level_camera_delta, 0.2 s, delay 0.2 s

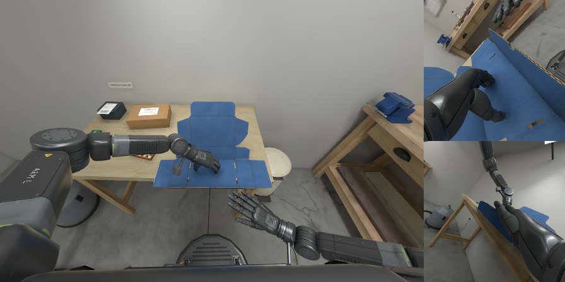R 114 617 158, -62 69 37, -60 -73 34, 29, tips 56 104 74, 27 143 97, 4 153 102, -18 145 97, -40 123 86. L -29 604 351, 1 99 10, -100 1 7, 79, tips 12 0 124, 20 -95 125, 4 -93 125, -13 -95 122, -28 -96 107. Base. Head -1 48. Camera 1480, 0 74 67, 100 0 0

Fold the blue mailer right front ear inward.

R581454533492489485501i500499501r500500500l499500500 L498508496499500501500t502500500i501501500m500499500r500500500l500500500 B500500500
